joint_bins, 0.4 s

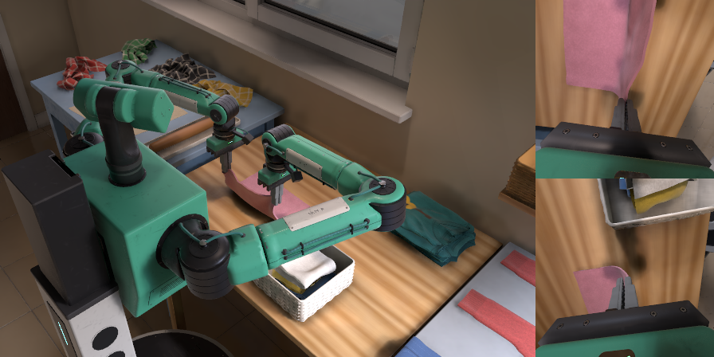R joints 97 25 -96 113 -84 85 -3, 475 -36 116, -3 0 -100, -100 0 3, 3. L joints 95 49 -94 123 94 -88 -17, 469 187 116, -2 -1 -100, -100 1 2, 3. Torso joints 513. Base. Camera -336 -861 1114, 54 57 -62, 73 -69 0

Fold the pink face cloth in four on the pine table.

124 125 132 101 147 137 104 0 127 118 130 99 147 117 109 0 128 128 128 128
